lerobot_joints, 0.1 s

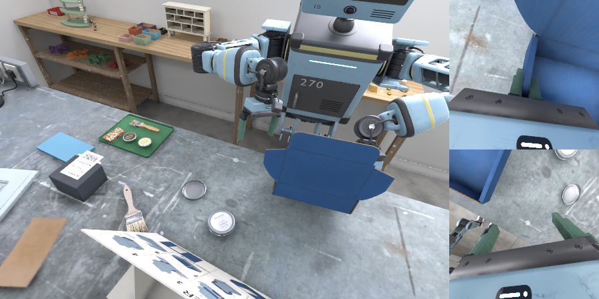R joints 115 42 -80 107 84 -99 19, 509 -199 172, 21 -6 -98, 68 -71 19, 110. L joints 131 27 -122 108 56 -60 96, 585 123 81, 64 1 -77, 1 -100 -1, 9. Torso joints 450. Base. Camera 1148 -110 698, -70 -21 -69, -31 95 2
{"right_j1.pos": 115.4, "right_j2.pos": 41.6, "right_j3.pos": -79.7, "right_j4.pos": 106.9, "right_j5.pos": 83.9, "right_j6.pos": -99.2, "right_j7.pos": 19.3, "right_grip.pos": 100, "left_j1.pos": 130.7, "left_j2.pos": 26.6, "left_j3.pos": -121.8, "left_j4.pos": 107.6, "left_j5.pos": 56.1, "left_j6.pos": -60.5, "left_j7.pos": 95.8, "left_grip.pos": 8, "t1.pos": 449.7, "forward.pos": 0.0, "left.pos": 0.0, "turn_left.pos": 0.0}

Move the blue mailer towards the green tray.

{"right_j1.pos": 115.3, "right_j2.pos": 41.9, "right_j3.pos": -79.6, "right_j4.pos": 107.1, "right_j5.pos": 84.0, "right_j6.pos": -99.2, "right_j7.pos": 19.2, "right_grip.pos": 100, "left_j1.pos": 130.7, "left_j2.pos": 26.5, "left_j3.pos": -121.7, "left_j4.pos": 107.7, "left_j5.pos": 56.1, "left_j6.pos": -60.5, "left_j7.pos": 96.0, "left_grip.pos": 0, "t1.pos": 449.7, "forward.pos": -1.7, "left.pos": -21.3, "turn_left.pos": -0.3}
